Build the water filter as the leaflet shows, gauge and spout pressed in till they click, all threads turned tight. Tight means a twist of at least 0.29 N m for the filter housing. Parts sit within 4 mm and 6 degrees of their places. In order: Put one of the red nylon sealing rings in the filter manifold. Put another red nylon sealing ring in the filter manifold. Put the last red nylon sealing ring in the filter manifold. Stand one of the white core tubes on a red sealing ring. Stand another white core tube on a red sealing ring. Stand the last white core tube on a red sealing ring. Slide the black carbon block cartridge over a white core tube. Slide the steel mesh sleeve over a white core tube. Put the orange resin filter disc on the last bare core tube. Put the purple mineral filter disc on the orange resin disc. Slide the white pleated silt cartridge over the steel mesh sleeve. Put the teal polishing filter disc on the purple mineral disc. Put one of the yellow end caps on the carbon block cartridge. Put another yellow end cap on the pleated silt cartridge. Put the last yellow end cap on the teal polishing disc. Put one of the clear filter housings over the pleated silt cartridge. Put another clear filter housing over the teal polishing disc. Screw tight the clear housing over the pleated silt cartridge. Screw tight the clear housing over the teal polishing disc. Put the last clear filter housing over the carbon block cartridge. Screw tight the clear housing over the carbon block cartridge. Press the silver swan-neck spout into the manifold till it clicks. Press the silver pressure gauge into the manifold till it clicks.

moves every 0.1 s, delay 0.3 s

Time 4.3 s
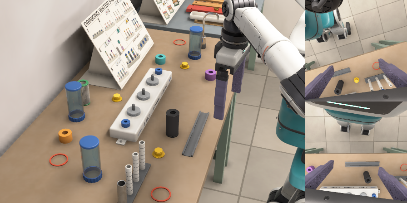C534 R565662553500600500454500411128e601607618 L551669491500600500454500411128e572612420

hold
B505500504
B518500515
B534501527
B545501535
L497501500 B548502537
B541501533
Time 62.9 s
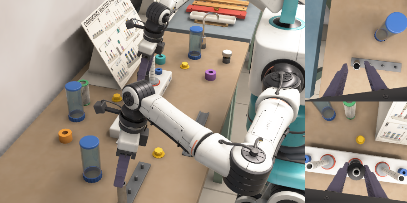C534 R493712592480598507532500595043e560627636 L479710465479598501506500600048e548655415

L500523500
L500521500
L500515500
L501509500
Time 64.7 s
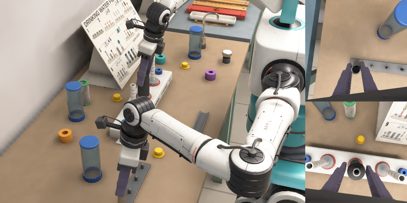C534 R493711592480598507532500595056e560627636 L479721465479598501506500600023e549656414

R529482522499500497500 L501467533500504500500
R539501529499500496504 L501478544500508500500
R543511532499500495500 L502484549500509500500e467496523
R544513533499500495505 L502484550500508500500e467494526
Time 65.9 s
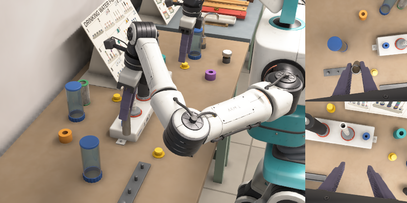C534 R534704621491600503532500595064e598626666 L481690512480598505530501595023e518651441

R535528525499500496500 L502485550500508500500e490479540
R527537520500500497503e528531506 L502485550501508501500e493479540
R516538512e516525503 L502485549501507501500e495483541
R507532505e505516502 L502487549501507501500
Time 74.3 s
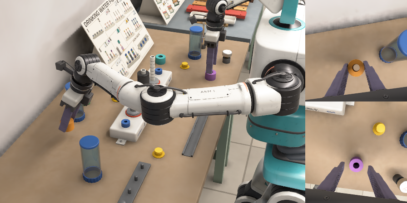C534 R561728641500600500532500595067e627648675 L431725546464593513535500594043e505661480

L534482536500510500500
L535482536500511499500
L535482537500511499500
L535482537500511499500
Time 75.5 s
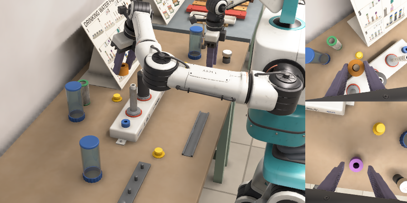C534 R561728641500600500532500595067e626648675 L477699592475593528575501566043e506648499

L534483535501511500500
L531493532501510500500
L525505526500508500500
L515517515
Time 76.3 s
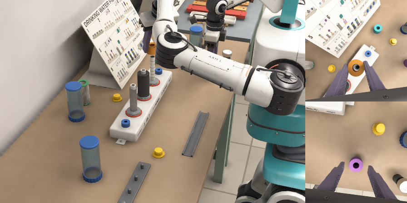C534 R561728641500600500532500595067e626648675 L501695617483593533589500545043e514644521

hold
L500501500
L500502500
L501503500
L501504500
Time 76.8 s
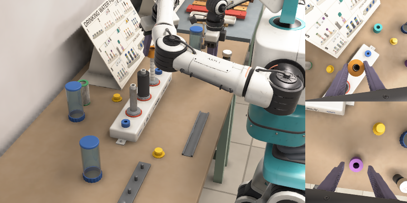C534 R561728641500600500532500595067e627648675 L501697617483593534589500545043e514646520

L500505500
L500505500
L500503500
hold
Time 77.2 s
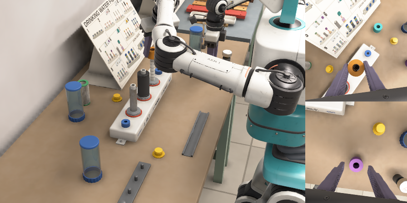C534 R561728641500600500532500595067e627648675 L501698617483593534589500545043e514647520

hold
L500513500
L500526500
L500533500
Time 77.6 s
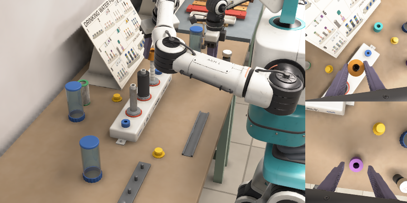C534 R561728641500600500532500595067e627648675 L501700617483593534589500545043e513647520

L500535500
L500535500
L500532500
L501522500
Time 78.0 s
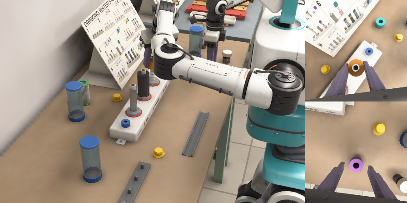C534 R561728641500600500532500595067e627648675 L501711617483593534589500545043e513652520

L500513500
L500506500
hold
hold
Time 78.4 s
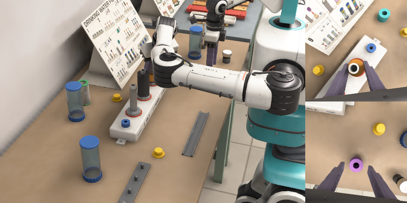C534 R561728641500600500532500595067e627648675 L501723617483593534589500545043e513659519

R500514501
R500527501
R500525500
R500516500
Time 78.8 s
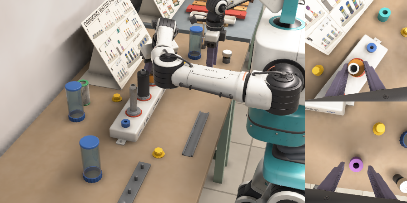C534 R561728641500600500532500595067e627648675 L501724617483593534589500545043e513660519

R499507500
hold
R500500500
R500500500500500500460 L500501500499500500513
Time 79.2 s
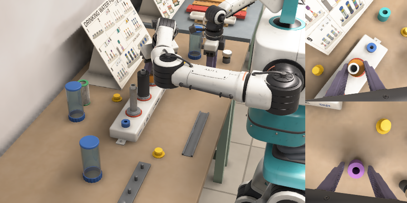C534 R561738641500600500532500595067e624650676 L501724617483593534589500545043e513660519

R500500500500500500460
R500500500500500500460
hold
R500500500500500500460
R500500500500500500490
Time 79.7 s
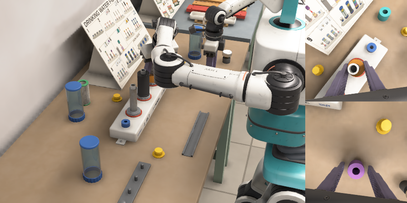C534 R561738641500600500532500595067e624650676 L501724617483593533589501545043e513660520

R500500500500500500490 L500497500
R500500500500500500490 L500484500
L500468500
L500456500
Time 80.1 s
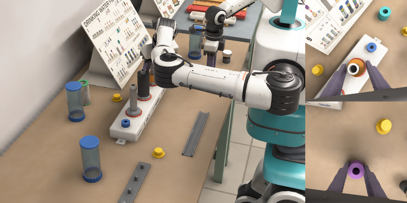C534 R561738641500600500532500595042e624650676 L501724617483593533589500545056e513660520

L499451498
L496450493
R500497500 L492454487500499500500
R499485500 L488466482501495501500
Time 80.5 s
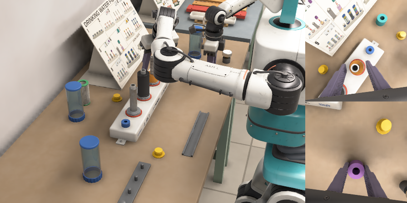C534 R561738641500600500532500595042e624650676 L501712617483593533589500545056e513653520

R496471498 L485479478501490503503
R486464494 L484489476502486505500
R476463490500500500500 L483495475502484505504
R467467486 L480500472503484505500
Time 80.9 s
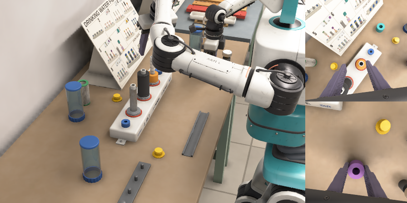C534 R561735641500600500532500595042e625650676 L498692612481592533588501548056e512644515

R462472484 L479504469503484506500
R460474483 L478506466503484506500
R460475483 L477507465504484505500
R461475483 L477507465505484506500
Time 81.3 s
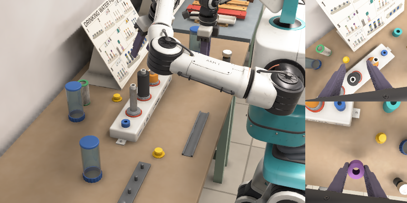C534 R551719637500600500532500595042e616643675 L490689601467589531574505567060e509641506

R461474484 L477507465505484506504
R460474484 L479507466506485506500
R460474483e466483476 L480508468506486506500
R460474483 L482512473505488506500
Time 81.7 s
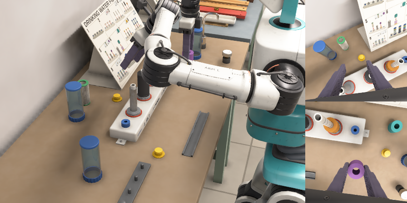C534 R534708629500600500532500595042e597635669 L480692586452583527555505583060e506642493

R461476484 L486517479504490504500
R462486484 L492523486502495502500
R465497485 L496526493e500509494
R478510492 L498518497e500504499
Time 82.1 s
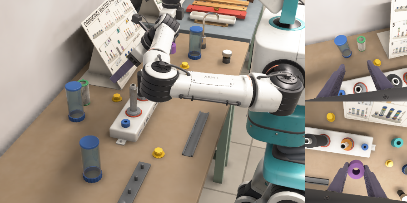C534 R516696622500600500532500595042e582628659 L471696572439576523536501593064e505646482

R492518498 Le500501501
R499513501
hold
R500501500
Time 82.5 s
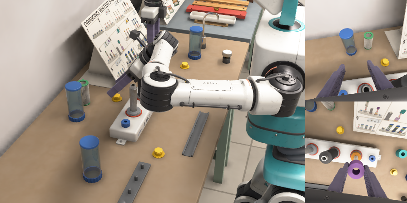C534 R502694616501600500532499595042e570628649 L469705568437574521532500595064e505650479

hold
R501500500
hold
R500500500
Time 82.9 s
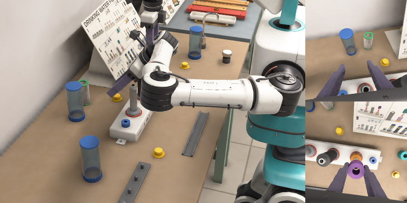C534 R502698616500600500532500595042e570630649 L469705568437574521532500595064e505650479

R500501500
R500503500
R500505500
R500505500
R500505500
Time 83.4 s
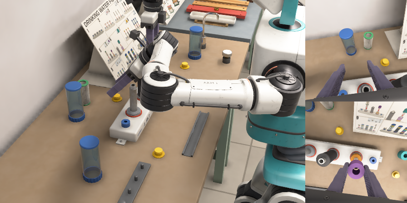C534 R502698616500600500532500595042e570630649 L469705568437574521532500595064e505650479

R500504500
hold
hold
hold
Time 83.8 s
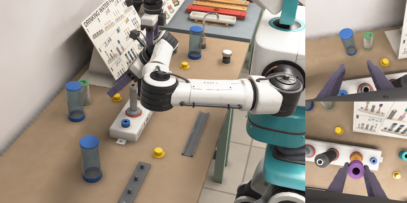C534 R502701616500600500532500595042e569631650 L469705568437574521532500595064e505650479

R500513500
R500526500
R500533500e497511503
R500532500e497509502
R500524500e498509502
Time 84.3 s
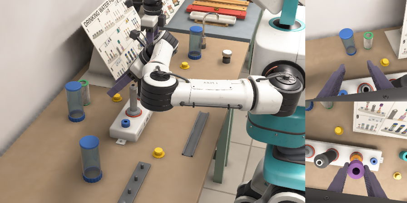C534 R502703616500600500532500595042e569632650 L469705568437574521532500595064e505650479

R500514500
R500505500
hold
hold
